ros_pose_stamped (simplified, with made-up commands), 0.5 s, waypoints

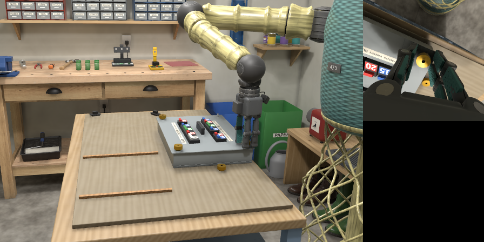R 479 -32 89, -1 0 -100, -1 100 0, 35. Base. Camera 1054 1020 528, -30 -90 -31, -95 31 2
pose: {position: {x: 0.4788, y: -0.0318, z: 0.0894}, orientation: {x: 0.004, y: -1.000, z: 0.000, w: 0.005}}
gripper: {position: 0.0347}
base: {forward: 0.0000, left: 0.0000, turn_left: 0.000}

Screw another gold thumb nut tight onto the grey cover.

pose: {position: {x: 0.4787, y: -0.0321, z: 0.0899}, orientation: {x: 0.485, y: -0.875, z: -0.001, w: 0.001}}
base: {forward: 0.0001, left: 0.0000, turn_left: 0.001}
